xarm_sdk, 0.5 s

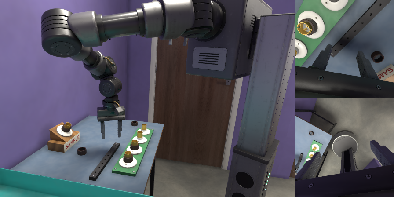R 453 -238 485, 0 0 -100, -26 -97 0, 110. L 358 349 88, 0 0 -100, 49 87 0, 56. Camera -242 795 453, 65 -72 -26, -74 -68 4
right.set_servo_cartesian([453.1, -238.2, 484.9, -180.0, 0.0, -15.1])
right.set_gripper_position(850)
left.set_servo_cartesian([357.9, 348.5, 87.7, -179.9, -0.1, 150.9])
left.set_gripper_position(434)

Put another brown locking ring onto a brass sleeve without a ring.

right.set_servo_cartesian([453.3, -239.2, 484.7, -179.9, 0.0, -15.1])
left.set_servo_cartesian([434.3, 430.7, 63.6, -180.3, -0.3, 198.6])
